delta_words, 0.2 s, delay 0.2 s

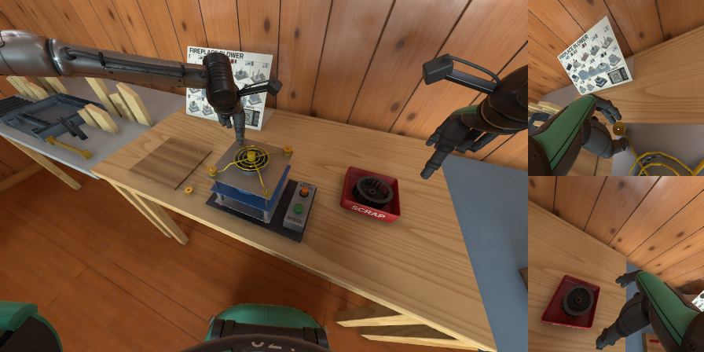R 348 254 272, 0 100 0, 63 0 78, 96, tips 15 -12 123, 23 106 124, 6 106 126, -10 40 66, -22 39 60. L -75 315 438, 1 100 1, 13 1 -99, 33, tips 15 -23 125, 24 -71 125, 7 -71 126, -10 -40 66, -21 -39 60. Base. Head 4 41. Camera 481, -1 75 66, 100 1 0

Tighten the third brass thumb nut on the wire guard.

R right 0t500500500i500500500m500501500r500500500l500500500 L away 1 ccw 51 close 1t500500500i500499499m500499500r500500500l500500500 B500500500
